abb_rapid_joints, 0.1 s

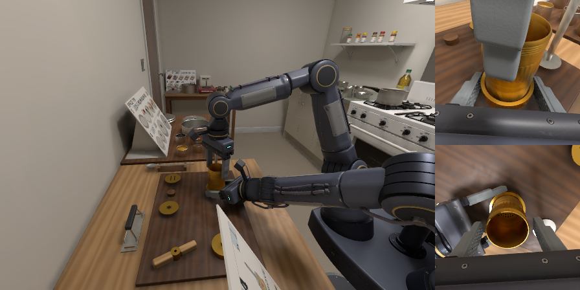R joints -4 19 -21 82 -13 75 152, 467 -369 947, 0 0 -100, 28 -96 0, 75. L joints -38 67 19 80 20 -14 128, 465 -366 868, 42 -80 -43, -89 -46 0, 73. Torso joints 396. Base. Camera 695 185 1323, -34 -84 -43, -93 37 2
T_ROB_R: MoveAbsJ [-4.3,18.9,-20.7,81.7,-13.2,75.5,151.7], vmax, fine, tool0;
T_ROB_R: g_MoveTo 75.1;
T_ROB_L: MoveAbsJ [-37.8,67.2,19.4,80.5,20.3,-14.3,128.4], vmax, fine, tool0;
T_ROB_L: g_MoveTo 73.5;
Set_torso [395.8];
Set_base [0.0,0.0,0.0];

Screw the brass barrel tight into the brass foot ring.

T_ROB_R: MoveAbsJ [-4.4,19.0,-20.8,81.7,-13.2,75.5,152.2], vmax, fine, tool0;
T_ROB_R: g_MoveTo 78.3;
T_ROB_L: MoveAbsJ [-38.1,67.1,19.1,80.6,20.6,-14.5,128.5], vmax, fine, tool0;
T_ROB_L: g_MoveTo 63.6;
Set_base [0.1,0.0,0.0];
